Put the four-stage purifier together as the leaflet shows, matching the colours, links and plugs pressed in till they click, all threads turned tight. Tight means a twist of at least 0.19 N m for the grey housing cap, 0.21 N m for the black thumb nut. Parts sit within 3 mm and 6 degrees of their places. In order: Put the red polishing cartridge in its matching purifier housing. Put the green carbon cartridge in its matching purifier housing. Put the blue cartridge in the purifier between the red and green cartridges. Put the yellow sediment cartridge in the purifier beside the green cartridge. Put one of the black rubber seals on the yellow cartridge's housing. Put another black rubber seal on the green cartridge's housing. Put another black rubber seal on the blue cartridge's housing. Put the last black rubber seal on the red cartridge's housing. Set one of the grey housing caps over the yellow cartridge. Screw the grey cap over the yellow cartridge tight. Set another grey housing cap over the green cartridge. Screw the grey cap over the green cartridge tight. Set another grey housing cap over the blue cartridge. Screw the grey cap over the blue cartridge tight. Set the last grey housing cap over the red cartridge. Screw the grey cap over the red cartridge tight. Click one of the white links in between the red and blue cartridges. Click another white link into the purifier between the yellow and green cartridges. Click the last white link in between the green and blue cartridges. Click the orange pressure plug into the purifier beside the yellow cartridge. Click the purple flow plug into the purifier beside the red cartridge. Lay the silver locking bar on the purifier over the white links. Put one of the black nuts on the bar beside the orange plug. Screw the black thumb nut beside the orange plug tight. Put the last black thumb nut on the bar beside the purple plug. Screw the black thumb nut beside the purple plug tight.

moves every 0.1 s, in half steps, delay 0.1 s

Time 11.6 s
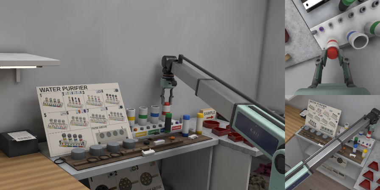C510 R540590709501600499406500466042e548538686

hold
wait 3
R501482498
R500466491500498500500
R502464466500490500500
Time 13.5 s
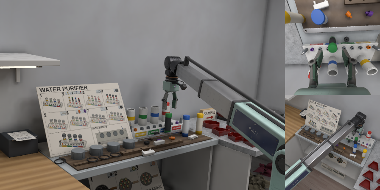C510 R541589673499600500423500436058e551537650

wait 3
R500520500
R500538500501500498500
R500550500
R500546500
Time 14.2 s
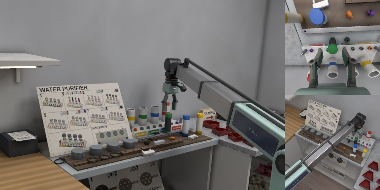C510 R541593673500600500423500436058e551541650

R500530500
R500516500
hold
hold
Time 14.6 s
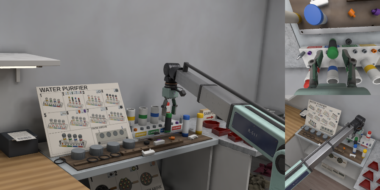C510 R541597673500600501423500436058e551545650

R500500500500500500460
R500500500500500500460
R500500500498500499460
R500500500498500499460
R500500500500500500460
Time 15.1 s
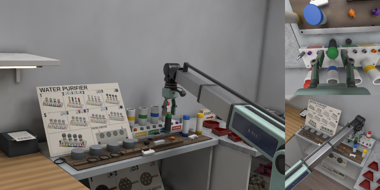C510 R541597673500600500423500436033e550545650

hold
hold
hold
R500472500
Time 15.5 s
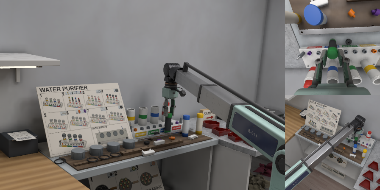C510 R541597673500600500423500436033e550545650

R500440500
R500394500
R496362500
R478350506
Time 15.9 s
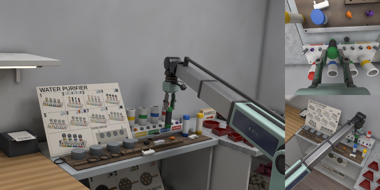C510 R541583673500600501423500436033e550532650

R453358512
R412394523
R376434533
R358470536
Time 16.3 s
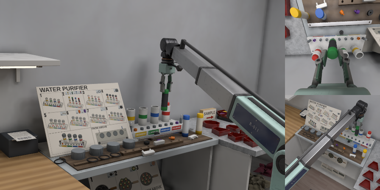C510 R529564676500600500423500436033e539515654

R361490538
R391500529
R426504520499500502500
R461504509
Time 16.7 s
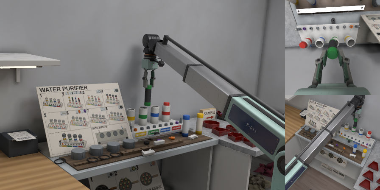C510 R510563681501600500423501436033e521513660

R483502504
hold
hold
hold
hold
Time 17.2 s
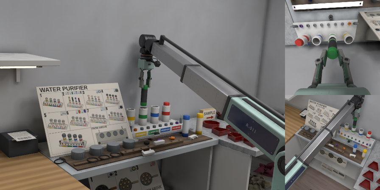C510 R508563682500600500423500436033e519514661

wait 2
R500508500501500498500
R501518498
R501532498
R500542500
R500566500
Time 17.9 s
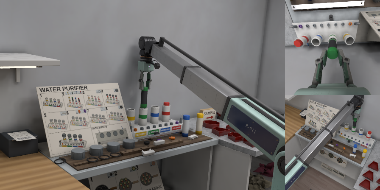C510 R508567682501600500423501436033e519517661

R500590500
R500604500
R500600500
R500578500
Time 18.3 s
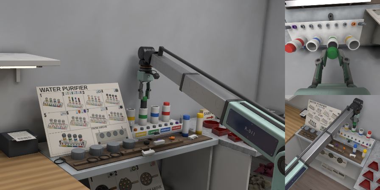C510 R508583682501600500423501436033e519531660

R500552500
R500528500
hold
hold
